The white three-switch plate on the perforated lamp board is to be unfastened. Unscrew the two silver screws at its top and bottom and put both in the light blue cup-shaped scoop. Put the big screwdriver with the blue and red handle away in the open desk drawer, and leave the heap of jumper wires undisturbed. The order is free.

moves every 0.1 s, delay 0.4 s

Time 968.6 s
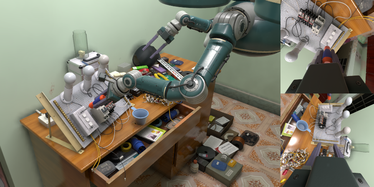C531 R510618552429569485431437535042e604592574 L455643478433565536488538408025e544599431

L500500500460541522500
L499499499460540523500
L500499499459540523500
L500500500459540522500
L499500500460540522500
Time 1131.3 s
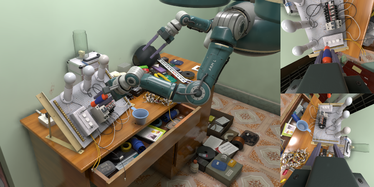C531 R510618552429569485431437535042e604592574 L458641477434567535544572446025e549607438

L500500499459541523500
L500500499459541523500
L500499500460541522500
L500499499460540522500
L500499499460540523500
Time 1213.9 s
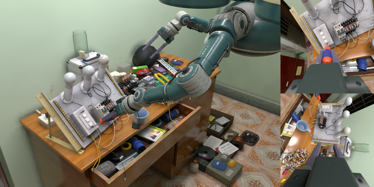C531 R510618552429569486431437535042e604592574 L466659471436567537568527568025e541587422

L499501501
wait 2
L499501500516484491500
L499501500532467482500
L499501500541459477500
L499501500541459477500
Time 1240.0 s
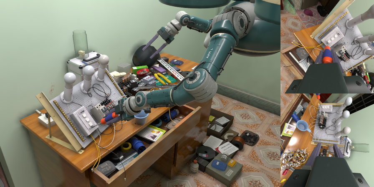C531 R510618552429569486431437535042e604592574 L467658470436566539491443582025e546590421

L499500501476524514500
L499501501490510505500
L499501501
hold
hold
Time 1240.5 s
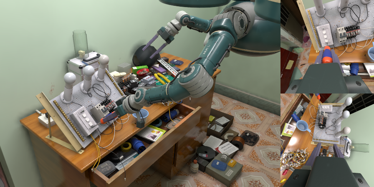C531 R510618552429569486431437535042e604592574 L467658471436567538563518575025e542586421

L499501501
L498502501
L497502501
L498502501
hold
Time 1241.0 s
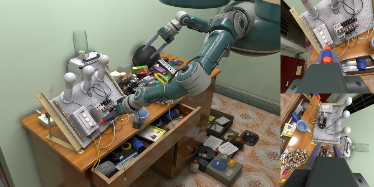C531 R510618552429569486431437535042e604592574 L467658471436567537569527568025e541585421

hold
hold
L499501500516484491500
L499501500532467482500
L499501500540459478500
L499502500541459477500
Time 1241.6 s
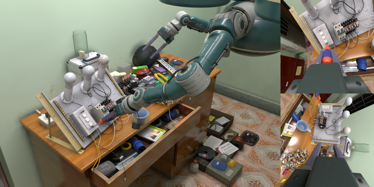C531 R510618552429569485431437535042e604592574 L466659472436567538568527568025e540586422

L499502500542459477500
L499502500542458477500
L500502501541458476500e521527511
L500502501541459477500
L500501501541459477500
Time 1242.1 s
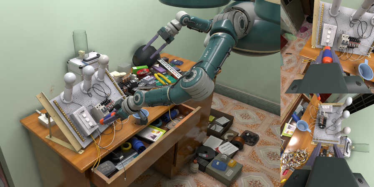C531 R510618552429569485431437535042e604592574 L466659471436566539526471592025e544590422

L500501501541459477500
L500501502542458477500
L500501502541458478500
L500501502541459477500
L499501502542459477500
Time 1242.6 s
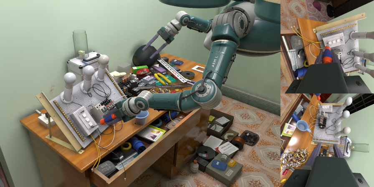C531 R510618552429569486431437535042e604592574 L467659471435565539448424539025e554602428

L499501502542459477500
L499501502541459478500
L499500502541459478500
L499500502541459477500e498507537
L499500502541459477500
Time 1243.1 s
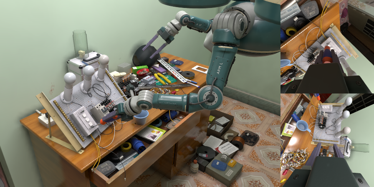C531 R510618552429569486431437535042e604592574 L467659471434565538429461441025e561613441

L499500502541459477500
L499500501541459477500
L498500501541459477500
L498500501541459477500
L498500501541459477500
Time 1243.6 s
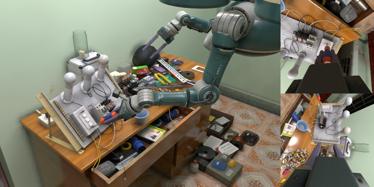C531 R510618552429569486431437535042e604592574 L467659472434566536491540409025e562617458

L498500501541459477500e492495512
L499501501541459477500e497498500
L499501500541459477500e499500495
L499501500541459477500e498501495
L498501500541460477500e497500496
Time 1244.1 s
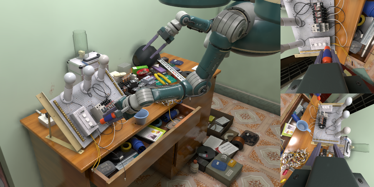C531 R510618552429569486431437535042e604592574 L467659472435567536564574477025e556615472

L499501500541460477500e496499498
L499501500540460477500e497499499
L499501500540459476500
L499502500541459477500
L499501500539462478500
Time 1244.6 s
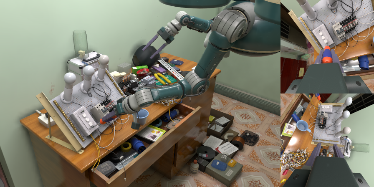C531 R510618552429569485431437535042e604592574 L466659471436567538566524571025e555615472

L499501500524476486500
L499501501509491495500
hold
L499501501500500500500
hold
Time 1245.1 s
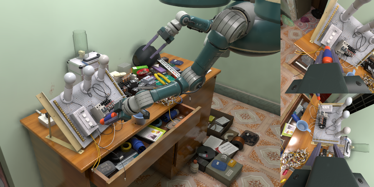C531 R510618552429569486431437535042e604592574 L467659471436566539498447585025e552613477

hold
L502498499
L504496498497503502500
L503496498483517509500
L500497499469532518500
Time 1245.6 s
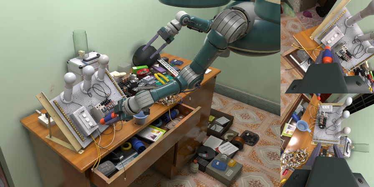C531 R510618552429569485431437535042e604592574 L467659471436566539488440579025e551612478

L499499499461539522500
L500500500460540523500
L500499500459541524500
L500499501460541523500
L501499501459541523500
